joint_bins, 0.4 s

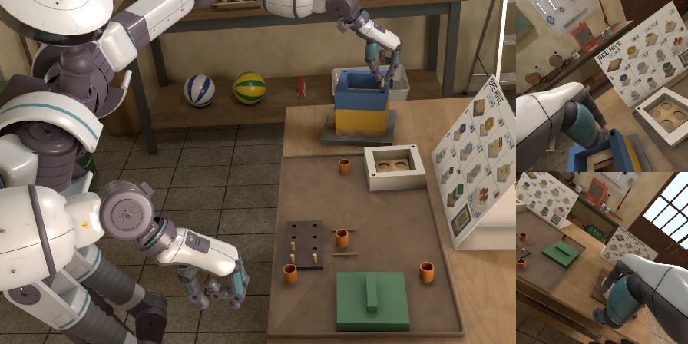R joints 88 122 -63 141 82 -54 37, 396 -498 280, -1 0 -100, 99 -13 -1, 21, tips 21 29 153, 23 86 155, 9 55 93. L joints 129 55 -113 84 89 -47 21, 868 378 232, -1 0 -100, -98 19 1, 0, tips 21 -45 152, 24 -70 155, 9 -55 80. Torso joints 485. Base. Camera 516 -1236 1054, -3 82 -57, 99 -4 -10

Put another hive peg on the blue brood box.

128 128 128 128 128 128 128 44 128 128 128 128 128 128 128 128 128 125 128 128 127 127 129 130 1 128 128 128 128 128 128 128 128 128 128 128 128 128
